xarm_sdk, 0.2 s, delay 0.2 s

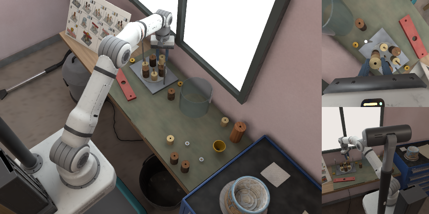R 688 209 164, -10 -10 -99, -73 68 0, 32. Base. Camera 8 -555 1285, 36 41 -84, 75 -66 0
arm.set_servo_cartesian([688.4, 208.9, 164.2, 179.8, -8.1, -133.2])
arm.set_gripper_position(245)
base.move(0.0, 0.0, 0.0)

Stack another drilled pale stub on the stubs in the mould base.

arm.set_servo_cartesian([687.8, 209.8, 150.5, 179.8, -8.1, -133.1])
arm.set_gripper_position(200)
